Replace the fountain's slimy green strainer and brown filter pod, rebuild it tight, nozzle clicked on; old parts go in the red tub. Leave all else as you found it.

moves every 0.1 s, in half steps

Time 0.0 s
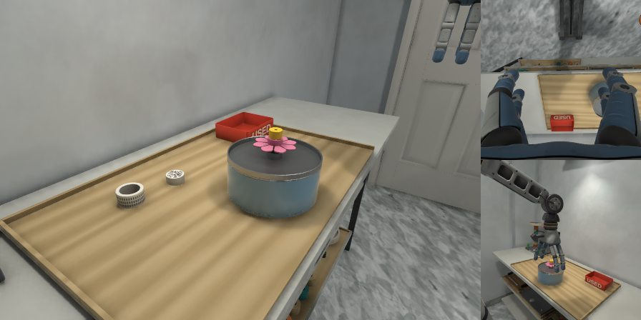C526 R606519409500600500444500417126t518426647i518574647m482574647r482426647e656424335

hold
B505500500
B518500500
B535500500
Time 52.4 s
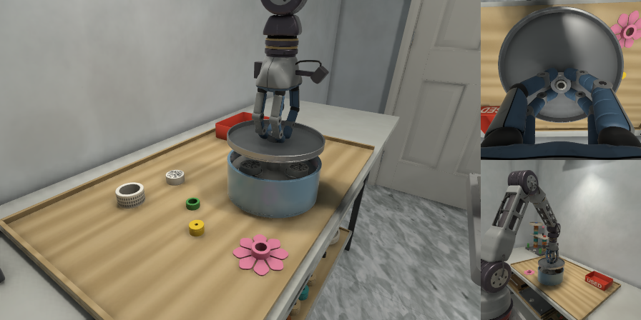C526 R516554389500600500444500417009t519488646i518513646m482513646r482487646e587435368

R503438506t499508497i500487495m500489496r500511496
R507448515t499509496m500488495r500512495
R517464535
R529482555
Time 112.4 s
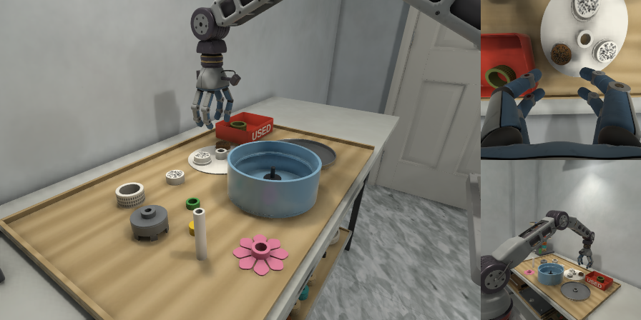C526 R478570451500600500444500417059t518463647i518538647m482537647r482463646e554476403

R446504401
R446502401
R444500401
R445502403
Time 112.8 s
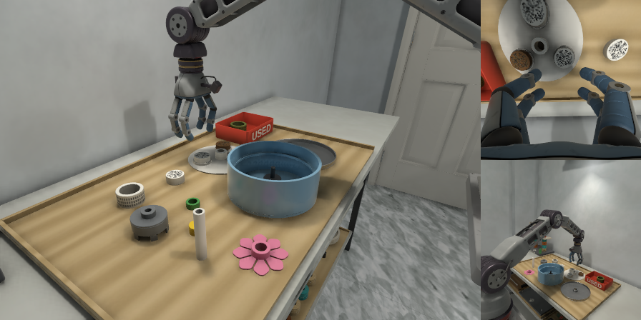C526 R466571428500600500444500417059t518463647i518538647m482537647r482463646e548476393

R446502401
R446504401
R446502401
R444504401
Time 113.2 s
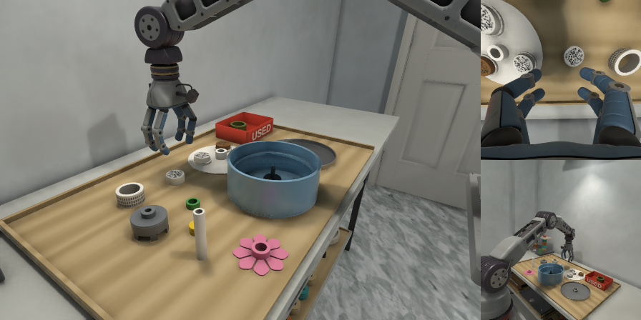C526 R457571410500600500444500417059t518463647i518538647m482537647r482463646e543479383

R444500401
R444504401
R449502404
R451504410
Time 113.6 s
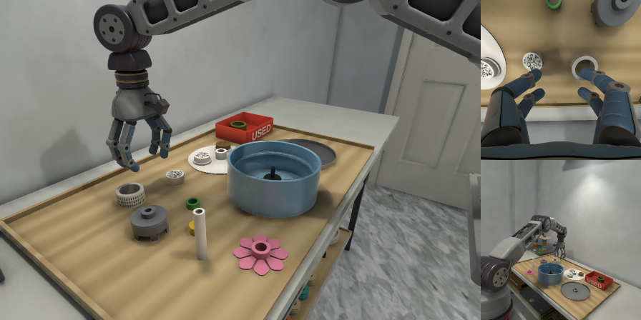C526 R445572388500600500444500417059t518463647i518538647m482537647r482463646e536486373

R459508426
R471518449
R485524473
R495526490
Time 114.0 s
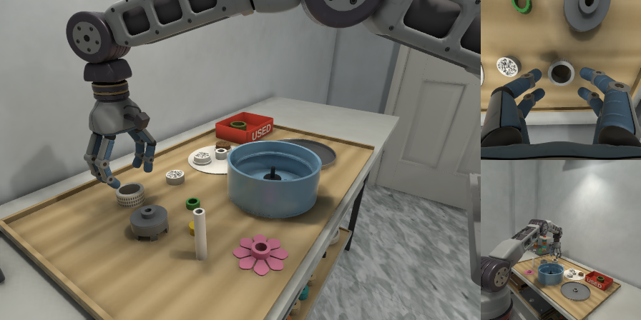C526 R440575378500600500444500417059t518463647i518538647m482537647r482463646e532494367

R498522498
R498514500
R500506500
R500502500
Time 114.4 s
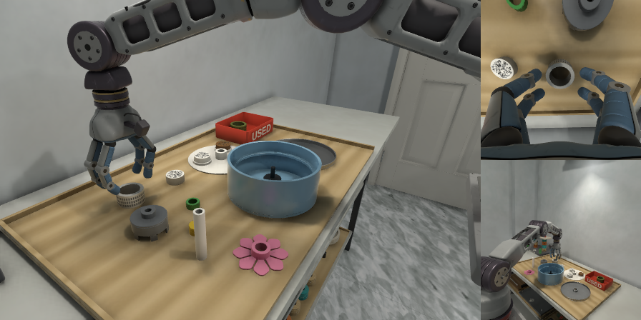C526 R440578378500600500444500417059t518463647i518538647m482537647r482463646e532495367

hold
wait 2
R502516502
R502532502t500502499i500498499m500498499r500502500
R502544502t500505499i500495499m500495499r500505500
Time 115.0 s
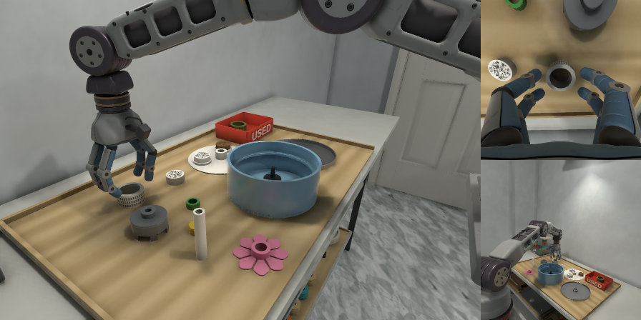C526 R440580378500600500444500417059t518463647i518538647m482537647r482463646e531496367

R500538500t500505500i500495500m500495500
R500524500t500505500i500495500m500495500r500505500
Rt500504500i500496500m500495500r500505500
Rt500505500i500495500m500495500r500505500
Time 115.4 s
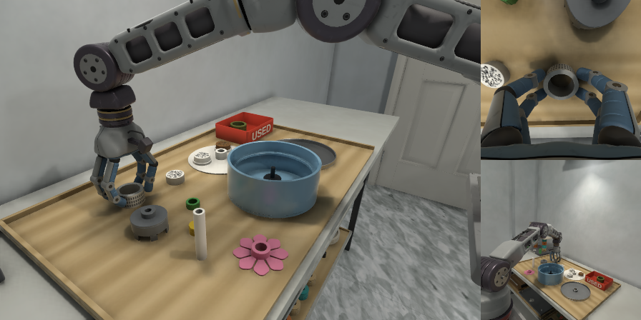C526 R440586378500600500444500417046t518469646i518532646m482531647r482469647e531499367

Rt500505500i500495500m500495500r500505500
Rt500505500m500495500r500505500
Rt500502499m500496499r500504499
Rt500507498i500489497m500488497r500511497
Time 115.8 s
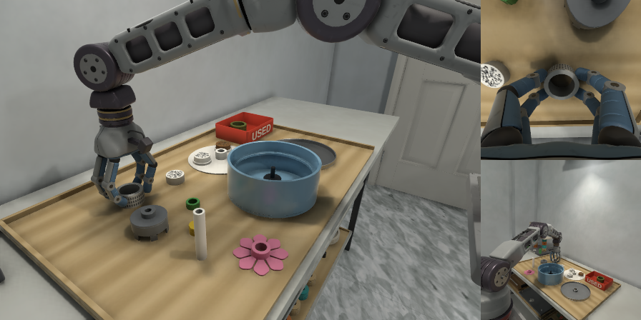C526 R440586378500600500444500417042t518472647i518530647m482529647r482472647e531498367

Rt500512496i500481494m500481494r500518494
Rt500514496i500479494m500479494r500520494
R500494500m500481494
R500482500i500481495
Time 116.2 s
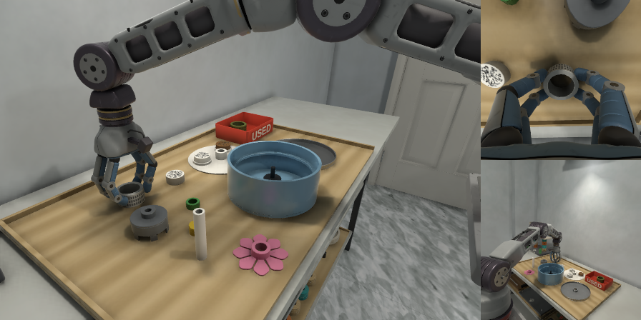C526 R440585378500600500444500417039t518473646i518528646m482527646r482473646e531498367

R506462501t500511497i500484496m500485495r500516495
R518442502
R539432504t500509498i500487497m500488497r500513497
R563434508i500486496m500487496r500514496
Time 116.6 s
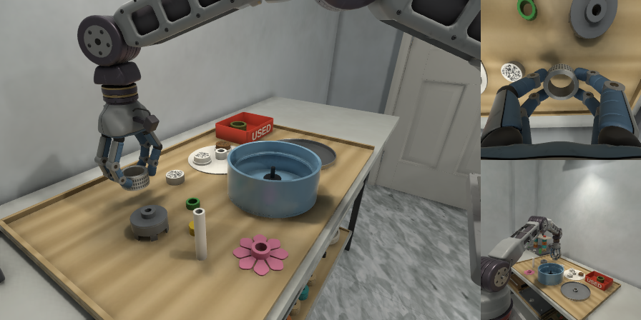C526 R445574379500600500444499417039t518473646i518528646m482527646r482473646e534488367

R584444512t500511497i500484496m500484496r500516495
R598454513t500513496i500482495m500482495r500519494
R604466512i500481494m500481494
R606468512
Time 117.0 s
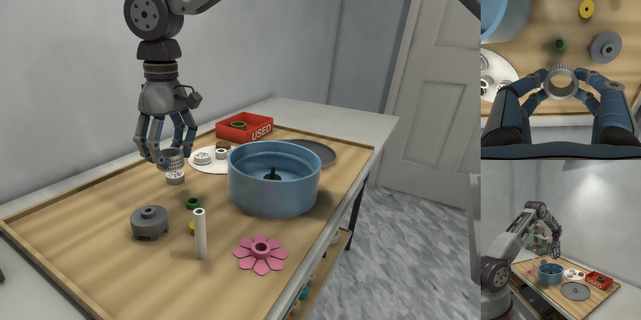C526 R465565382499600500444499417039t519473646i518528646m482527646r482473646e548466368

R604468514r500519494
R604468514
R604468512
R606468512
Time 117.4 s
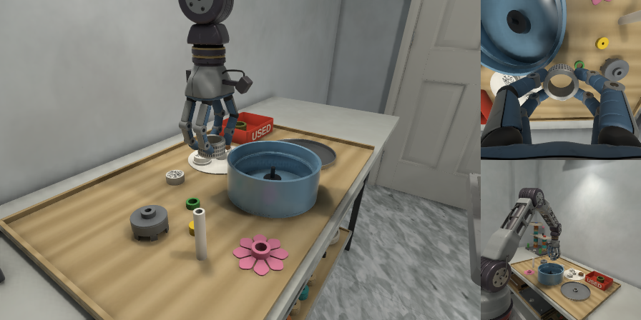C526 R483560384499600500444499417038t519473646i518528646m482527646r482473646e564449368

R606468514
R604470514
R598480513
R591494511
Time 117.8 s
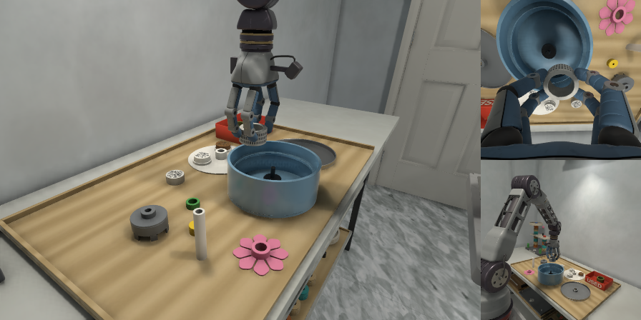C526 R504554388499600500444499417038t519473646i518528646m482527646r482473646e580438368

R573512509
R551532505
R528542503
R512540501
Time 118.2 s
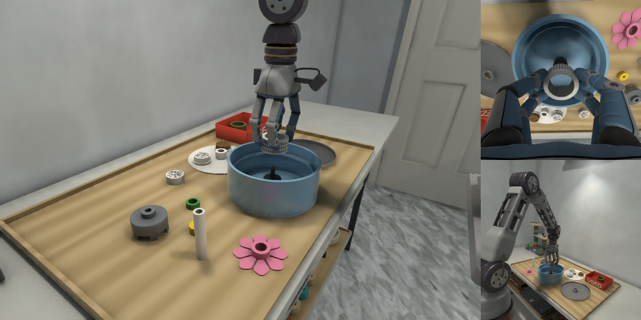C526 R516560389500600500444500417038t519473646i518528646m482527646r482473646e585436368

R502526502
hold
R500502500
hold
hold
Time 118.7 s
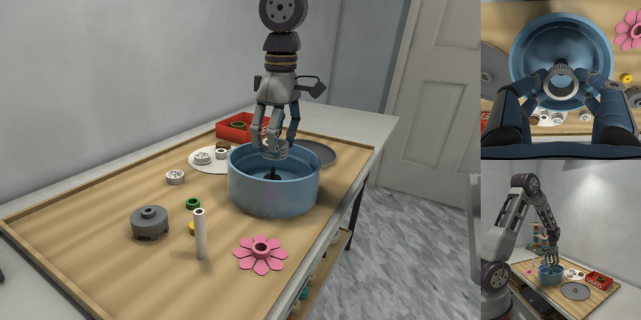C526 R516563389500600500444500417038t519473646i518528646m482527646r482473646e583437369

R500510500500498500500
R500524500
R500546500
R500556500
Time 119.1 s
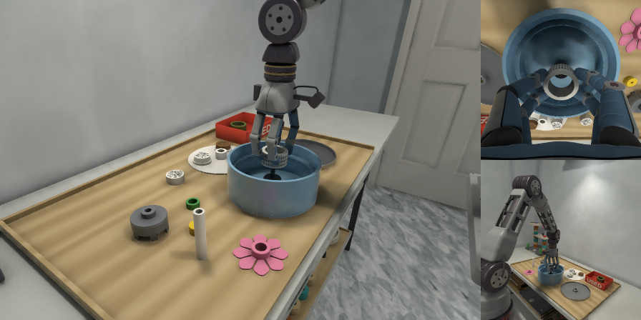C526 R516569389500600500445500417038t519473646i518528646m482527646r482473646e580438370

R500552500
R500536500
R500526500
R500524500
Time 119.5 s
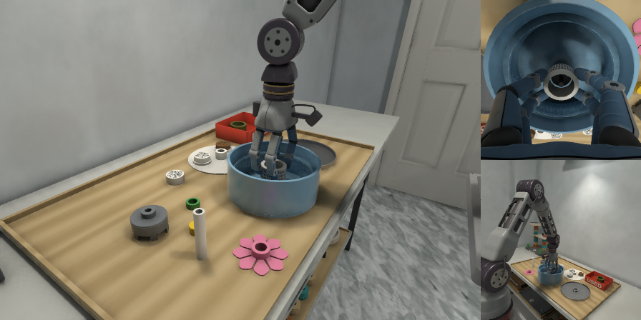C526 R516576389500600500445500417038t519473646i518528646m482527646r482473646e575442371

hold
R500506500
hold
hold
R500512500i501481495m501482495r501519494
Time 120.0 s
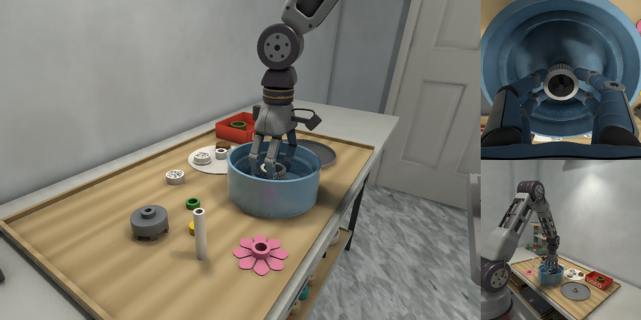C526 R516578389500600500445500417038t519473646i518528646m482527646r482473646e574443372

R500524500
R500530500
R500526500t500510497i501485496m501486496r501515496
R500518500t500503499i500495499m500495499r500505499
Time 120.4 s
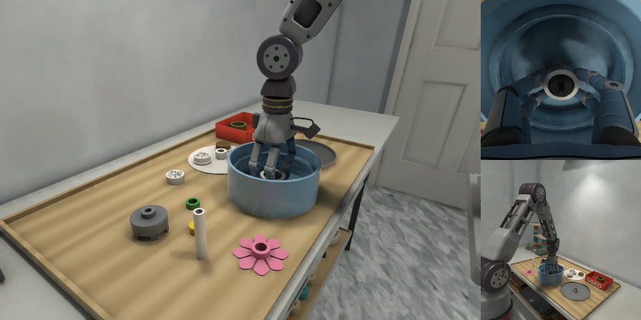C526 R516582389500600500445500417039t519473646i518528646m482527646r482473646e571445373

R500510500t500499500i500501500m500501500r500499500
hold
Rt500499500m500501500
R500500500i500501500r500499500
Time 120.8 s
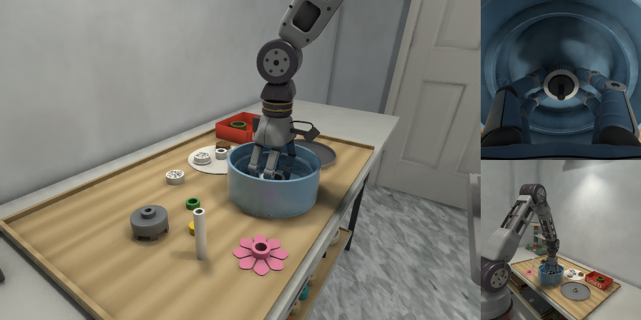C526 R516584389500600500445500417042t519472646i518530646m482529646r482472646e570445373

Rt500497500i500503500m500503500r500497500
Rt500493500i500507500m500507500r500492500
Rt500492500i500508500m500509500r500492500
Ri500505500m500506500
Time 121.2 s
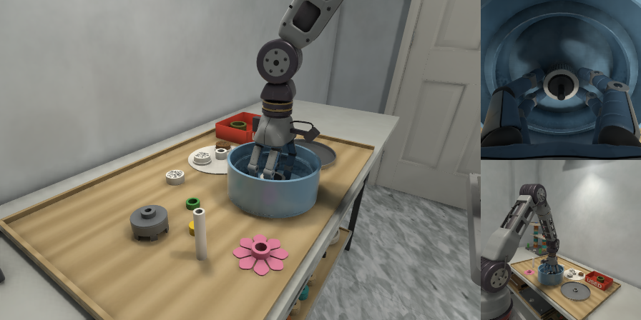C526 R516584389500600500445500417051t519467646i518534646m482533646r482467646e570445373

Rt500498500
R500496500
R500484500
R500464500
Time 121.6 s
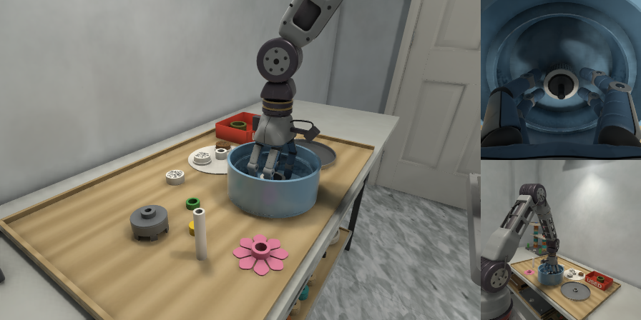C526 R516583389500600500445500417058t519463646i518537646m482537646r482463646e571445373

R500436500
R498414498t500497500i500503500m500503500r500497500
R496406496t500495500i500505500m500505500r500495500
R485416493
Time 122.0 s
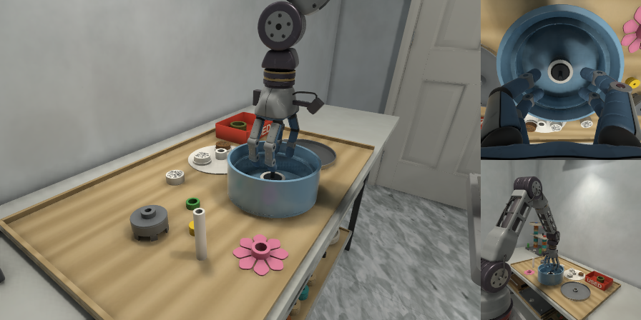C526 R516570389500600500445500417060t519462646i518538646m482538646r482462646e580438370

R468434483
R447458471
R424482457
R409500448
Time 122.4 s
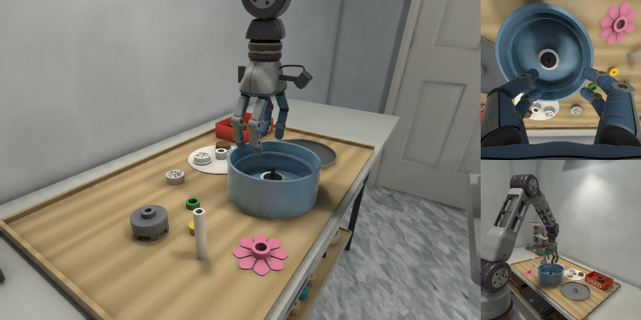C526 R506557383500600500444500417067t519458646i518542646m482541646r482458646e580438366

R400512443
R400516443
R400518443
R400516443
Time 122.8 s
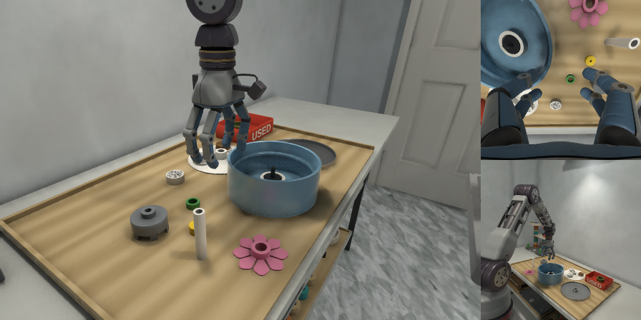C526 R486560372500600500445500417067t519458646i518542646m482541646r482458646e565447362

R400516445
R402518445
R407520447
R415528452
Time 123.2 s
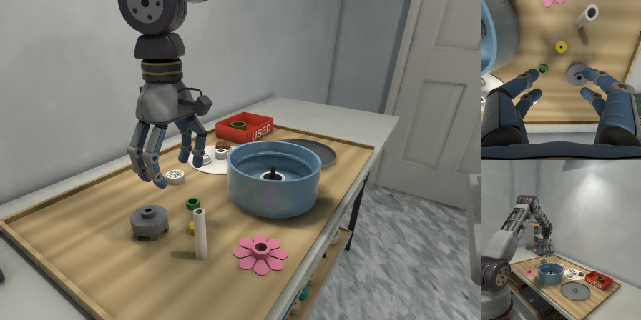C526 R469563361500600500445500417067t519458646i518542646m482541646r482458646e551460357

R439538468
R462546480
R485542491
R496534496
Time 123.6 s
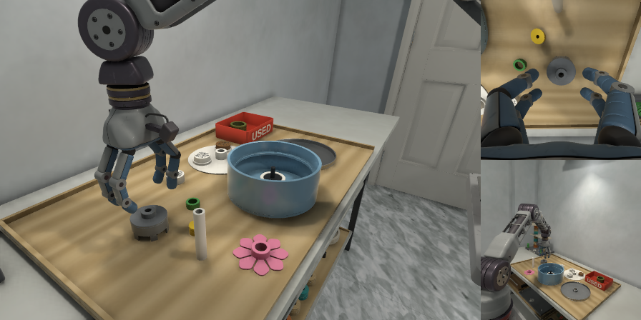C526 R457572355500600500445500417067t519458646i518542646m482541646r482458646e543470355

R500518500
hold
hold
R500508502502500500500
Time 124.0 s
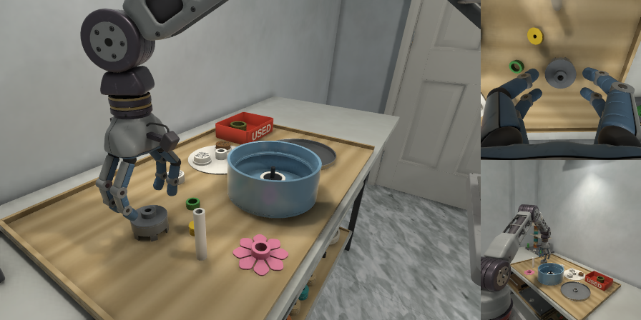C526 R457574355500600500445500417067t519458646i518542646m482541646r482458646e543471355

R500520502t500502500i500498500m500498500r500502500
R500538500t500505500i500495500m500495500r500505500
R500548500
R500544500t500505500i500495500m500495500r500505500
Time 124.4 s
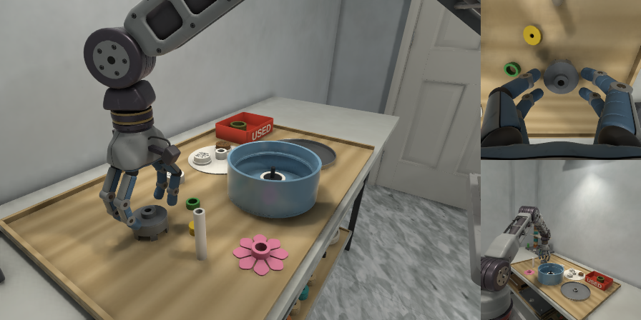C526 R457581355500600500445500417060t519462646i518538646m482538646r482462646e541474355

R498530500t500505500i500495500m500495500r500505500
R500514500i500495500m500495500r500505500
Rt500504500i500495500m500495500r500505500
R500500500t500502500i500497500m500497500r500503500
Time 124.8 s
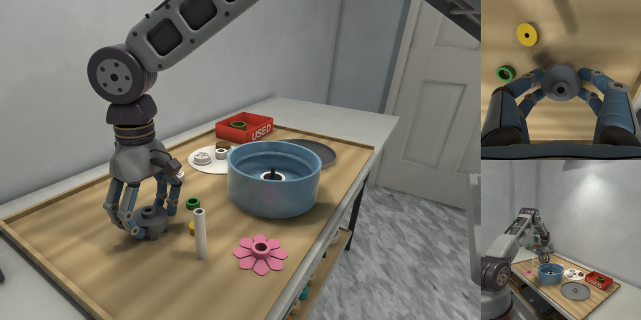C526 R457585355500600500445500417053t519466646i518535646m482535646r482465646e540476355

Rt500507499i500490498m500490498r500511498
Rt500512497i500482496m500482496r500518496
Rt500514497i500479495m500479495r500521495
hold
R500492500
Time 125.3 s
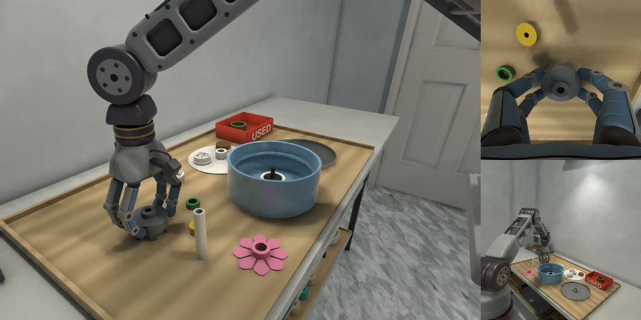C526 R457585355500600500445500417050t519467646i518533646m482533646r482467646e540476355

R500478500
R502456502
R506434503
R519422512
